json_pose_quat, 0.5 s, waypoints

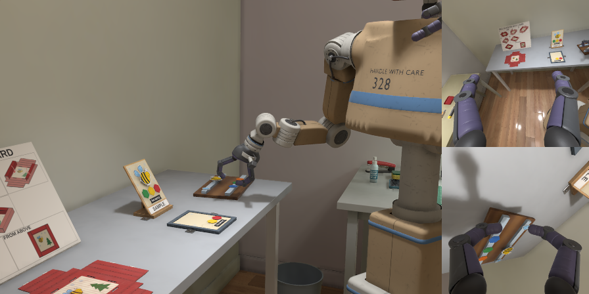R 281 -520 66, 31 -43 -85, 87 -24 44, 41, tips 0 -29 130, 0 28 130. L 347 236 537, 67 -58 -46, -71 -67 -21, 126, tips 0 75 146, 0 -74 147. Base. Camera 1108 801 484, -51 -84 -19, -86 52 0
{"right": {"position": [0.281, -0.520, 0.066], "rotation": [0.277, 0.787, 0.551, 0.002], "gripper": 0.041, "thumb": [0.000, -0.029, 0.130], "index": [0.000, 0.028, 0.130]}, "left": {"position": [0.347, 0.236, 0.537], "rotation": [0.119, 0.761, -0.391, 0.504], "gripper": 0.126, "thumb": [0.000, 0.075, 0.146], "index": [0.000, -0.074, 0.147]}, "base": [0.000, 0.000, 0.000]}

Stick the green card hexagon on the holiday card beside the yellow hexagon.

{"right": {"position": [0.207, -0.600, 0.051], "rotation": [0.100, 0.805, 0.584, -0.035]}, "left": {"position": [0.347, 0.237, 0.537], "rotation": [0.119, 0.761, -0.391, 0.505]}}
